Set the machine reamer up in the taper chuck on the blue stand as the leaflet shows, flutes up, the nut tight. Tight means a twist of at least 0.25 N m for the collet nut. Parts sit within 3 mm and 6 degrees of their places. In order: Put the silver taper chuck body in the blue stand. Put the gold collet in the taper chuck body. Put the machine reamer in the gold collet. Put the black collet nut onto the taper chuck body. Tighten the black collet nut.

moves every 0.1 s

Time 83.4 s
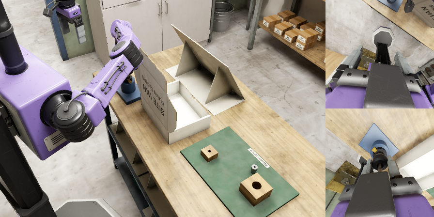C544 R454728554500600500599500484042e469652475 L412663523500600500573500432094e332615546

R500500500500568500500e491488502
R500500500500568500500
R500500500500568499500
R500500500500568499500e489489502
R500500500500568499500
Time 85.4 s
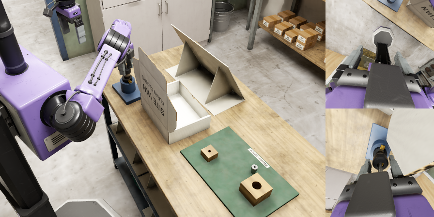C544 R454728555500600500454500411054e459643477 L412663523500600500573500432094e332615546

R500500500500439500500e514509498
R500500500500433500500
R500500500500432500500
R500500500500432500500
R500500500500432500500e512513499
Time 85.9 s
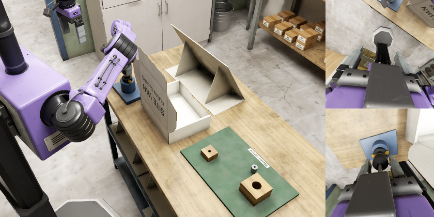C544 R454728555500600500558500418054e464647476 L412663523500600500573500432094e332615546

R500500500499432500500
R500500500499432500500
R500500500500432500500e509513499
R500500500500432500500
R500500499500436500500
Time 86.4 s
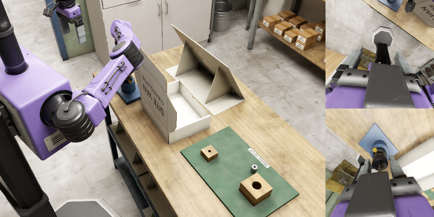C544 R454728555500600500600500509054e469652475 L412663523500600500573500432094e332615546

R500500499500456500500
R500500500500478500500e503507500
hold
R500500500500499500460
R500500500500500500460
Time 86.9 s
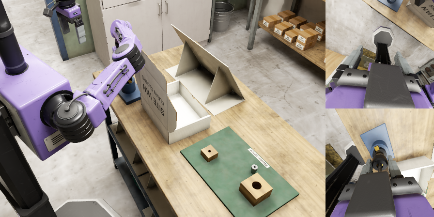C544 R454728555500600500593500537043e470655474 L412663523500600500573500432094e332615546

R500500499500500500460
R501500500500500500490
R501500500500504500490
R501500500500524500490
R501500500500546500500
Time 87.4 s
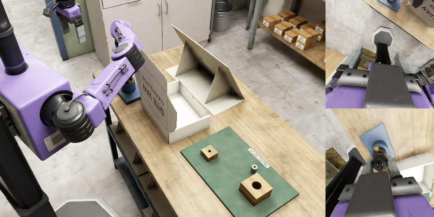C544 R454728555500600500597500523043e470654474 L412663523500600500573500432094e332615546

R501500500500561500500e493489502
R500500499500567500500
R500500499500568500500
R500500500500568500500e491489501
R500500500500568500500
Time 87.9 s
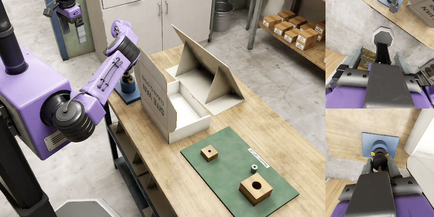C544 R454728554500600500577500437043e466649475 L412663523500600500573500432094e332615546

R499500500500568500500
R499500500500568500500e489489502
R499500500500568499500
R499500500500568499500
R499500501501564499500e488491502
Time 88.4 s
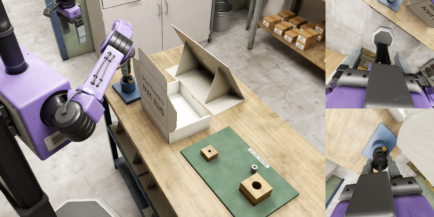C544 R454728554500600500474499403043e461644476 L412663523500600500573500432094e332614547

R499500501501545499500
hold
hold
R500500501500501500500
hold
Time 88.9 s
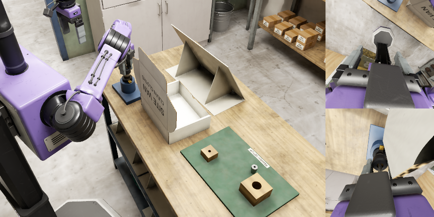C544 R454728554500600500447499415043e459643476 L412663523500600500573500432094e332615546

hold
R500500501501499500511
hold
R500500501
hold
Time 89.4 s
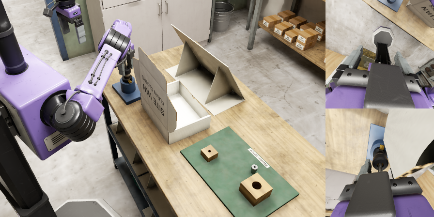C544 R454728554500600500447500415054e459643476 L412663523500600500573500432094e332615546

R500500500500497499500
R500500500500479500500
R500500500500459500500
R500500500500444500500
R500500500500440500500e513510498
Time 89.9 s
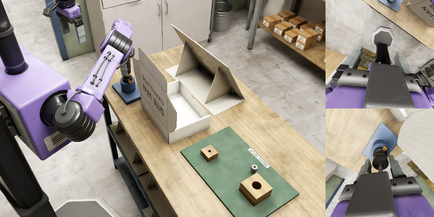C544 R454728555500600500494500400054e461644476 L412663523500600500573500432094e332615546

R500500499499439500500
R500500500499439500500
R500500500500438500500
R500500500500438500500e511512498
R500500500500438500500
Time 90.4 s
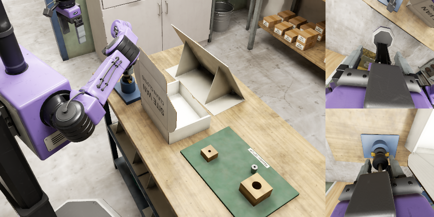C544 R454728555500600500571500429054e466648475 L412663523500600500573500432094e332615546

R500500500500439500500
R501500500500439500500
R500500500500442500500e507511499
R500500499500459500500
hold
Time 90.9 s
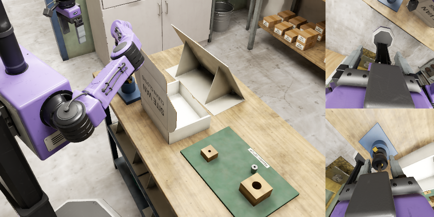C544 R454728554500600500599500512054e469653474 L412663523500600500573500432094e332615546

hold
R499500500500500500460
R499500500500500500460
R500500500500500500460
R500500500500500500490
R500500500499504500490
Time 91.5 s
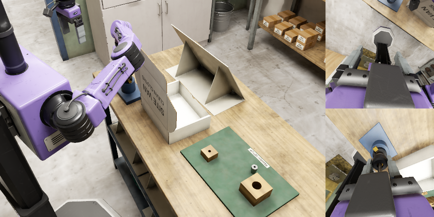C544 R454728554500600500599500514042e470653474 L412663523500600500573500432094e332615546

R500500500500521500490
R500500500500541500500e496494501
R500500500500555500500
R500500500500561500500
R500500500500562500500e492490502
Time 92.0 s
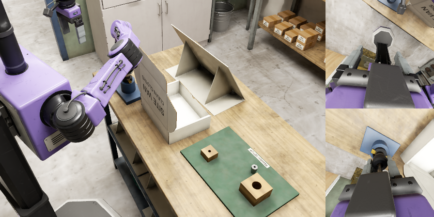C544 R454728554500600500590500457042e467650475 L412663523500600500573500432094e332615546

R500500500500562500500
R500500500500561500500
R500500500500561500500
R500500501500561500500e489491502
R500500501500562500500
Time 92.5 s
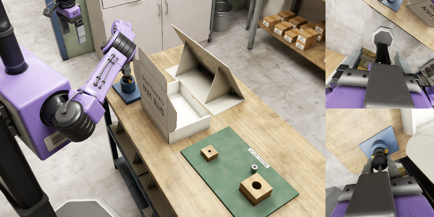C544 R454729554500600500519500402042e463646476 L412663523500600500573500432094e332615546

R500500501500562499500
R500500501500560499500e489493501
R500500501500544499500
R501500501500523500490
R501500501500508500490
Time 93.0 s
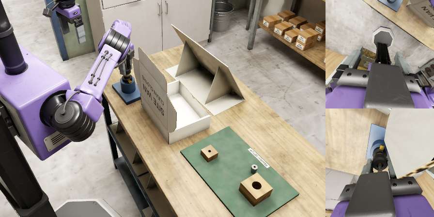C544 R454729554500600500449500414043e459643477 L412663523500600500573500432094e332615546

R501500501500502500490
hold
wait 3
R501500501500508500500
R501500501500514499500
R501500501500514499500
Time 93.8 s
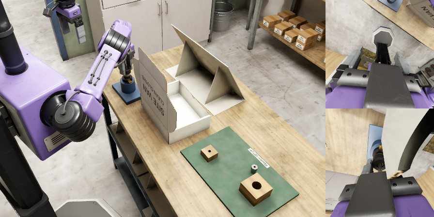C544 R454729554500600499441499419042e459643477 L412663523500600500573500432094e332615546

hold
R501500501501504500500
hold
hold
hold
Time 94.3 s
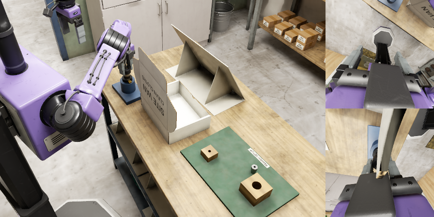C544 R454729554500600500437500422042e458643477 L412663523500600500573500432094e332615546

R501500501500502500524
hold
hold
hold
R500498499
R500491499
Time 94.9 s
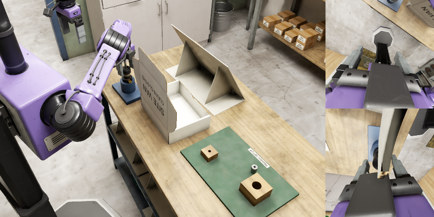C544 R454729555500600500436500423066e458643477 L412663523500600500573500432094e332615546

R500481500
R500464500
R500449500
R500440500
R499440499e498478490
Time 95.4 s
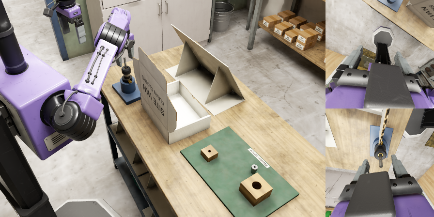C544 R454712555500600500436500423066e457635474 L412663523500600500573500432094e332615546

R499450499500500500500e499484492
R500464500
R501481500
hold
hold
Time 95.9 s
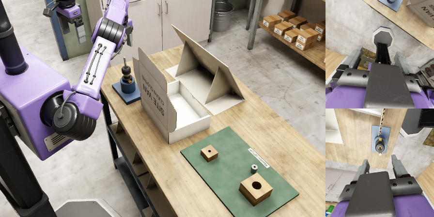C544 R454697554500600500436500423066e457630471 L412663523500600500573500432094e332615546

hold
hold
hold
hold
hold
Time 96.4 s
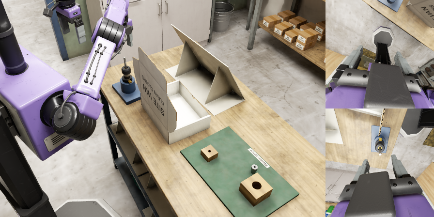C544 R454697554500600500436500423066e457630472 L412663523500600500573500432094e332615546

hold
hold
